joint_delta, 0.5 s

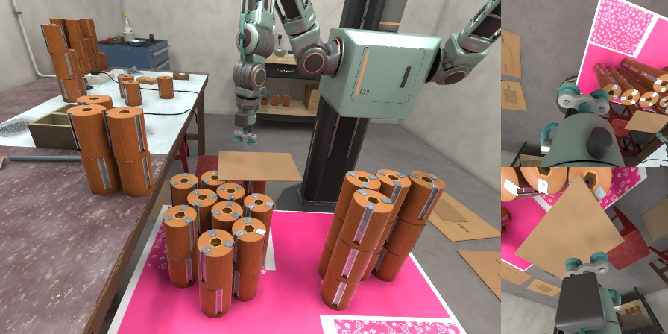R joints 164 31 -32 137 16 -12 -19, 297 -459 284, 0 0 -100, -42 -91 0, 40. L joints 143 -6 27 80 26 -63 2, 586 72 467, 0 0 -100, 0 -100 0, 40. Torso joints 485. Camera 998 -495 611, -86 7 -51, 4 100 7

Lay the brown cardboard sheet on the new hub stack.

R523383438533400443506500 L500500500500500500500500
